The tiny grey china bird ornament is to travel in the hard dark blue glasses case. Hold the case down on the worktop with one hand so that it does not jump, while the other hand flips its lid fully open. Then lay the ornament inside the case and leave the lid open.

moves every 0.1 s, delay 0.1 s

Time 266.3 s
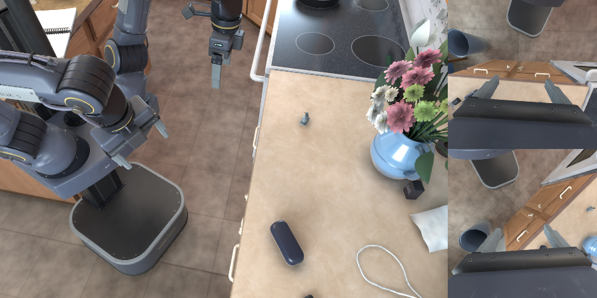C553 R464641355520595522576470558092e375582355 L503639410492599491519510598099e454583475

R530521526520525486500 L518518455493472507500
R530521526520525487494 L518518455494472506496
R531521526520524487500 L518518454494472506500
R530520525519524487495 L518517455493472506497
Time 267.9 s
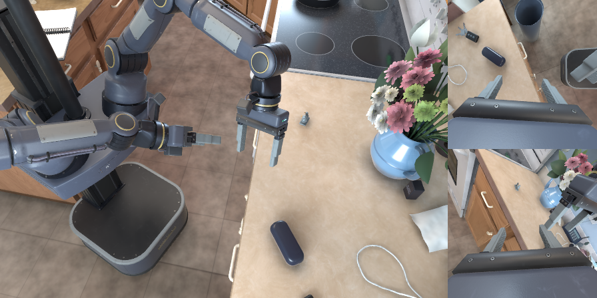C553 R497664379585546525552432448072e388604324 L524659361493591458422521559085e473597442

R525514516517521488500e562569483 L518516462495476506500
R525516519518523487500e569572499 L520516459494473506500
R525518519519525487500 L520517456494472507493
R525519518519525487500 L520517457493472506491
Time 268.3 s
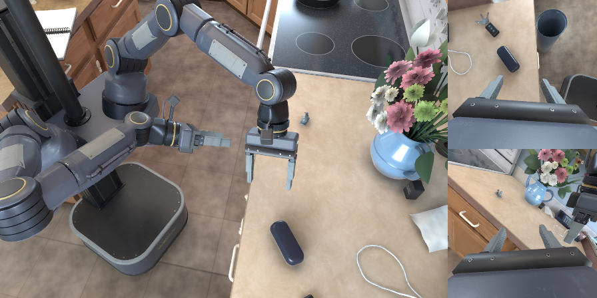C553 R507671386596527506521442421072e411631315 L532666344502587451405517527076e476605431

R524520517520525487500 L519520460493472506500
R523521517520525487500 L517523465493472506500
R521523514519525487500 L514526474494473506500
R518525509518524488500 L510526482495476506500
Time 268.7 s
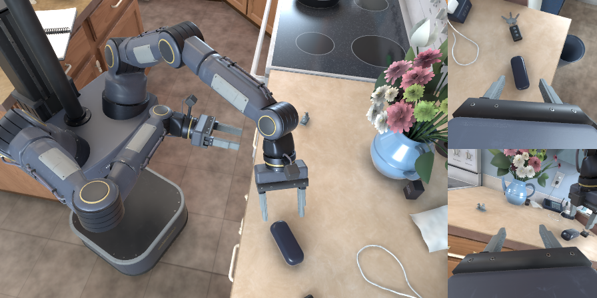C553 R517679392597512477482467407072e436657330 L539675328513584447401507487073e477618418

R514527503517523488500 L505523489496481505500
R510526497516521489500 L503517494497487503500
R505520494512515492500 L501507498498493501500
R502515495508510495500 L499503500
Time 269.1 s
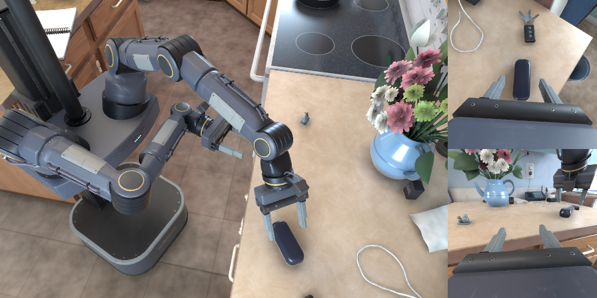C553 R523690393587505450451494413072e446674348 L542683324521582447407500463073e476623412

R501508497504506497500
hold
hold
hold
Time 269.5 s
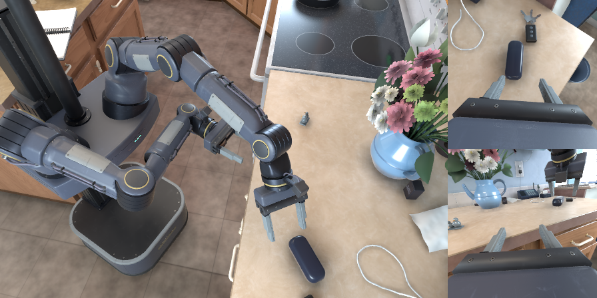C553 R524693392583505444444500417072e447679352 L542684324521582447407500462073e476623412

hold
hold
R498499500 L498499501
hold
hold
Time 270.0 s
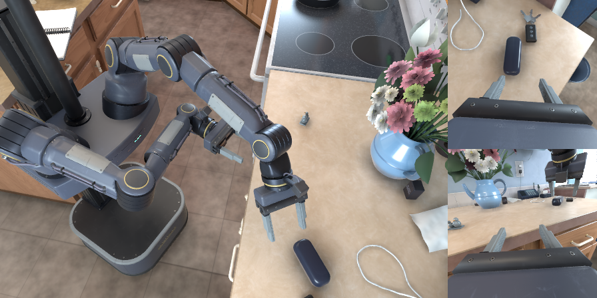C553 R524693392583505444444500417072e447679352 L542684324521582447407500462073e476623412

L498499500
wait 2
L502499500498500499500
R499499501 L507500498496500498500
L514501495492500496500
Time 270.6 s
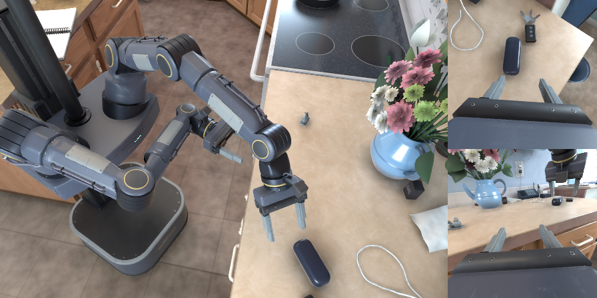C553 R523693392583505444444500417072e447679352 L542684324522581446407500462073e476623412

L519503492489499495500
R499499500 L520508490489499496500
L516512489492499497500
L509513490496500498500
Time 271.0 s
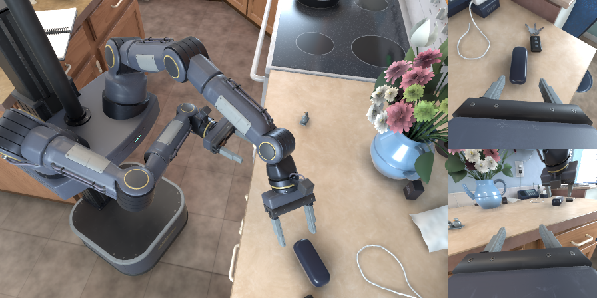C553 R523693392583505444444500417072e447679352 L549686321526572436408500462073e481627414

L504511491
L501508493
L501505496
hold
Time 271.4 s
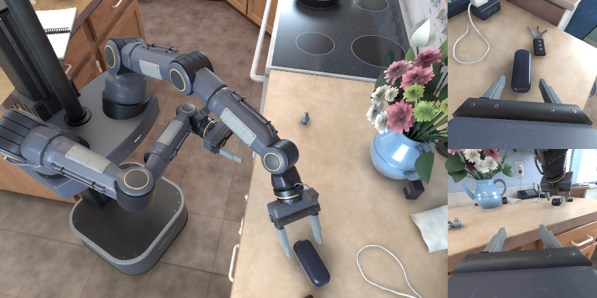C553 R523693392583505444444500417072e447679352 L552691317527570434408500462073e483635411

hold
L498499501499500500460
L498499501499500500460
L499499501500500500460
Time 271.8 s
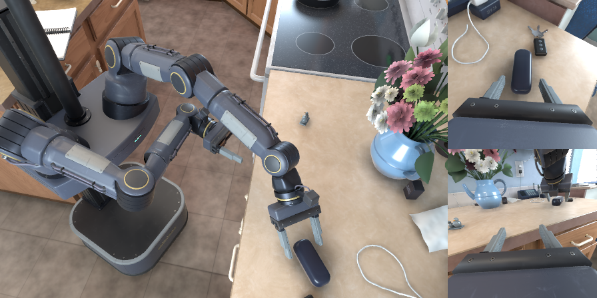C553 R523693392583505444444500417072e447679352 L553691316527570434408500462073e483636411

hold
hold
L498499500500500499471
hold
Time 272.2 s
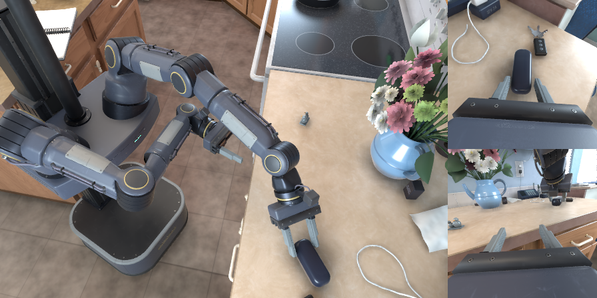C553 R523693392583505444444500417072e447679352 L553691316527570434408500462046e483636411

hold
L499499501
hold
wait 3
L497499507500498500500
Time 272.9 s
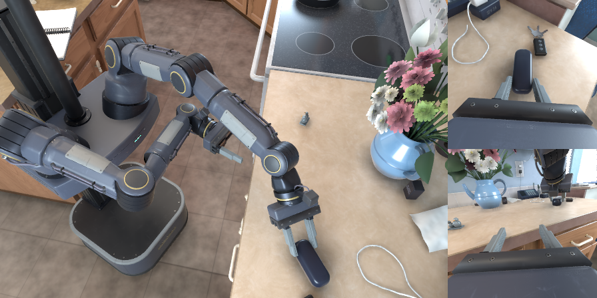C553 R523693392583505444444500417072e447679352 L553691316528570434408500462044e483636411

L495499514500496500500
L492499527500493500500
L489499537500491500500
L487499546500489500500
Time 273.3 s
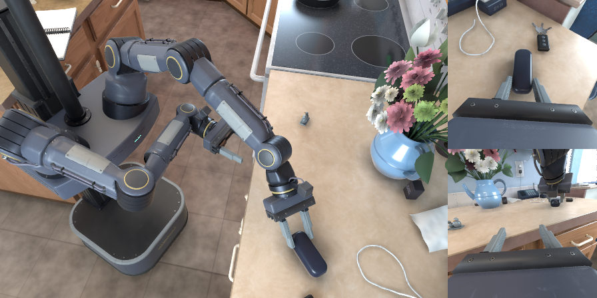C553 R523693392583505444444500417072e447679352 L551691324532569436411500455044e481627414

L486499550500488500500
L485499552500487500500
L485499552500487500500
L486500552501487501500
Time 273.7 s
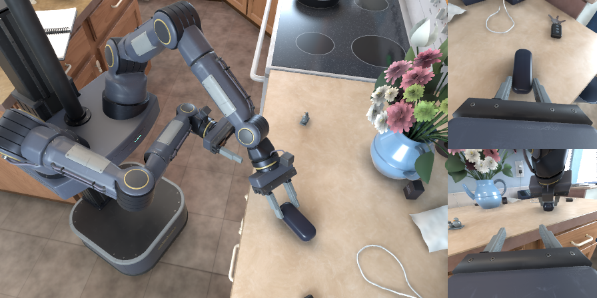C553 R523693392583505444444500417072e447679352 L545691344543569442420500440044e475609424

L486500552501487501500
L485500553500486500500
L485499552500486500500
L486499549500487500500
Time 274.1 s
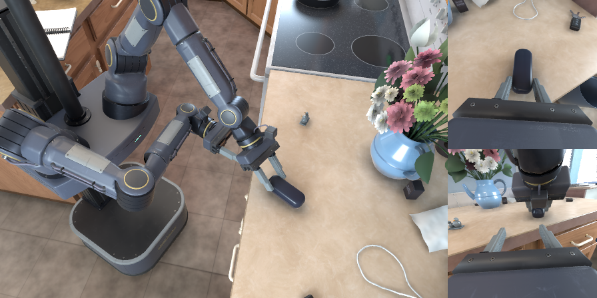C553 R523693392583505444444500417072e447679352 L540691366553569451433500426044e467598432

L488499542501489500500
L491501531501492500500
L494500520500495500514e497495508
L497500510e501498506
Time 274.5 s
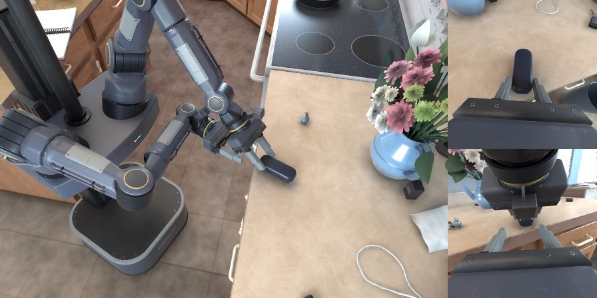C553 R523693392583505444444500417072e447679352 L536691381559569459443500418044e461591437

L499499504500499500500e501500501
R499499500 L498500500e500501498
Le501501498
hold
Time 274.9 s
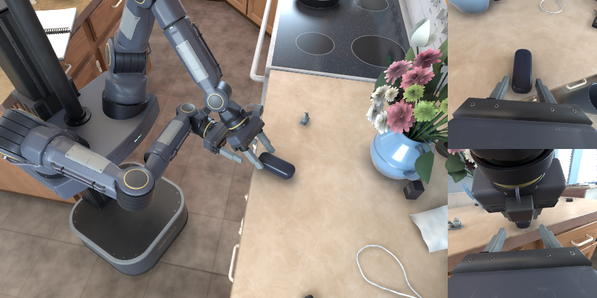C553 R523693392583505444444500417072e447679352 L536691383560569460445500417058e461591439

R500499500 L499499499501500500500
R504500496 L501500499503500503500
R509500492 L504500497504500507500
R516500487 L508500494507500512500
